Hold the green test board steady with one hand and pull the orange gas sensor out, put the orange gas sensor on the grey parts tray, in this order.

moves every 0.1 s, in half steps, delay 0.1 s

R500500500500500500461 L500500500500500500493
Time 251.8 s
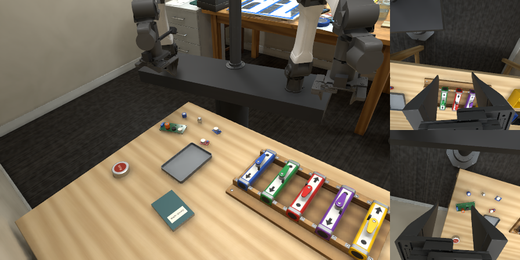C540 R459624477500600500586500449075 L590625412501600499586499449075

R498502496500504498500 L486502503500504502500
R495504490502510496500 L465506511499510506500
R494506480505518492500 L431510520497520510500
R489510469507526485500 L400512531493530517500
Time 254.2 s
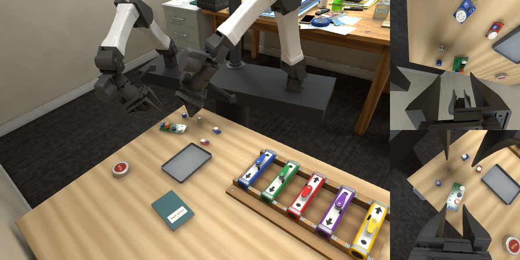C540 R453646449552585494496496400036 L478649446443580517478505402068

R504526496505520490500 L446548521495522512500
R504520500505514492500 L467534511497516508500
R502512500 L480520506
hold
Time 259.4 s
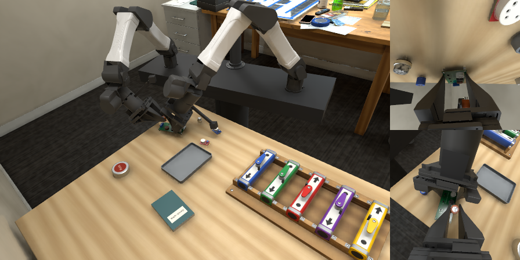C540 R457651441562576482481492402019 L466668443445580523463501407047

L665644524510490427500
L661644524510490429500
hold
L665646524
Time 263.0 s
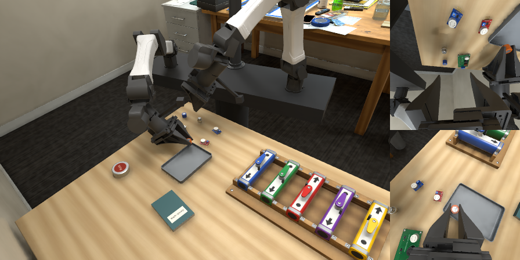C540 R481656412558580484473500404018 L487642444443579524462500407068

hold
R505512490500500502500
R508522481500500504500
R508528481498500504500
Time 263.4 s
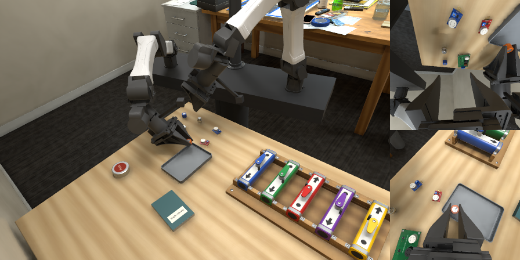C540 R482657411557580484473500404018 L487642444443579524462500407068

R505534488498500504500
R503530492
R501526492
R502520496498502502500
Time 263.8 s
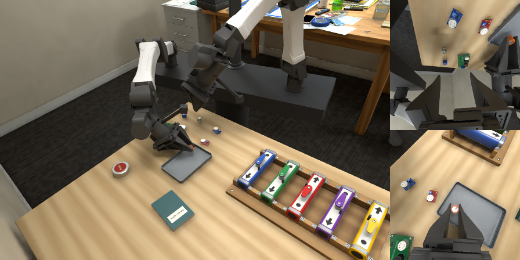C540 R483661409556581484474499404018 L487642444443579524462500407068

hold
R502512500500500502500
hold
hold
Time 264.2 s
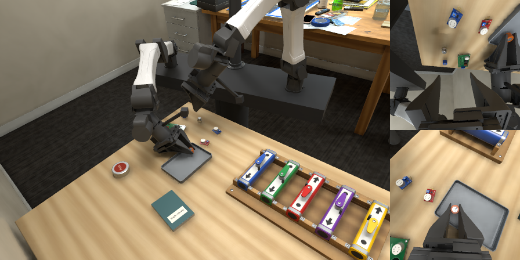C540 R483663408555582483473498404018 L487642444443579524462500407068

R502502500
R502504500500500502518
hold
hold
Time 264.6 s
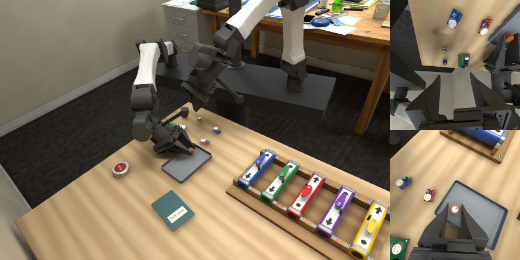C540 R483663408555582483473498404029 L487642444443579524462500407068

hold
R502500502
R500484504
R497462508
R492430523
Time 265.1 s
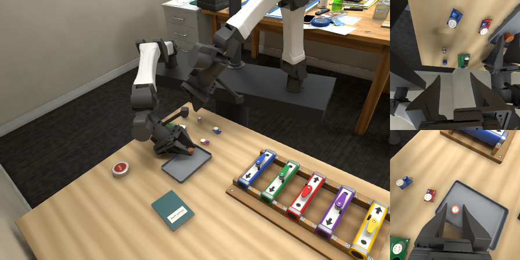C540 R482662408555582483473498404036 L487642444443579524462500407068

R481408540
R467402561
R456412574
R456434572
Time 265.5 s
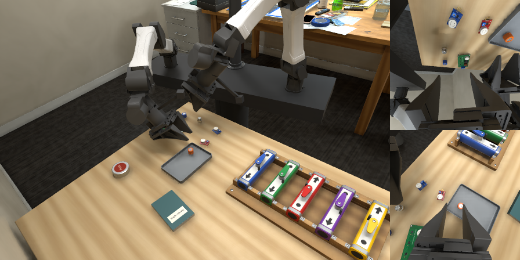C540 R479648415555582482473497404036 L487642444443579524462500407068

R463456559
R477476540
hold
hold
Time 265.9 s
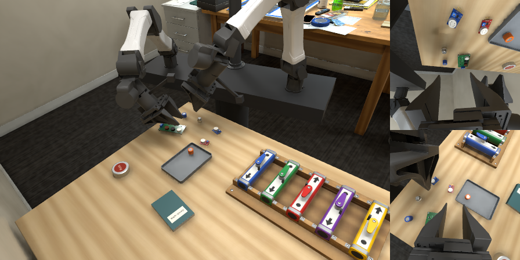C540 R473642424554582483473498404036 L487642444443579524462500407068

hold
hold
hold
hold
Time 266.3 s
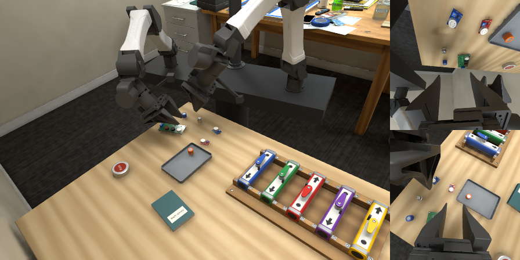C540 R473642424554582483473498404036 L487642444443579524462500407068

hold
hold
hold
hold
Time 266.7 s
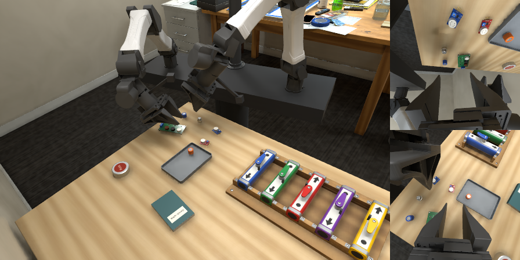C540 R473642424554582483473498404036 L487642444443579524462500407068

done
